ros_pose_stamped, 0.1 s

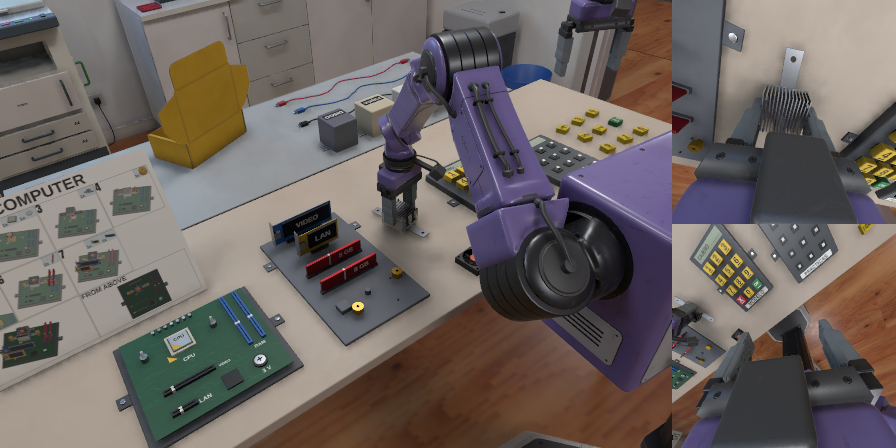R 421 -230 319, 0 0 -100, -39 -92 0, 94. L 551 114 27, 0 0 -100, 30 -95 0, 58. Base. Camera -205 612 718, 72 -32 -62, -46 -88 -8
right_pose: {position: {x: 0.4206, y: -0.2304, z: 0.3193}, orientation: {x: 0.980, y: -0.198, z: 0.001, w: 0.001}}
right_gripper: {position: 0.0940}
left_pose: {position: {x: 0.5512, y: 0.1140, z: 0.0271}, orientation: {x: 0.988, y: 0.154, z: 0.001, w: 0.000}}
left_gripper: {position: 0.0578}
base: {forward: 0.0000, left: 0.0000, turn_left: 0.000}

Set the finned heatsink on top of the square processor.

right_pose: {position: {x: 0.4205, y: -0.2300, z: 0.3194}, orientation: {x: 0.980, y: -0.198, z: 0.001, w: 0.001}}
left_pose: {position: {x: 0.5505, y: 0.1147, z: 0.0290}, orientation: {x: 0.988, y: 0.153, z: 0.001, w: 0.000}}
left_gripper: {position: 0.0536}
